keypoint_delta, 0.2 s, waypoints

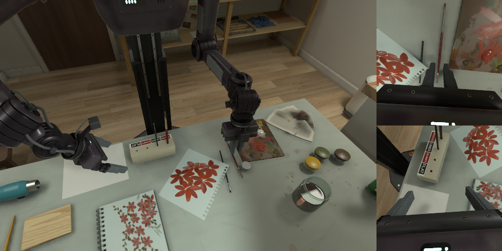R -229 544 363, 44 83 34, 62 0 -79, 110. L 176 607 435, 3 99 -14, 98 0 20, 16. Base. Camera 658, 0 74 67, 100 -1 0

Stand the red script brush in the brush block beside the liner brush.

R501500500 L505529480492503534492503534 B500499500
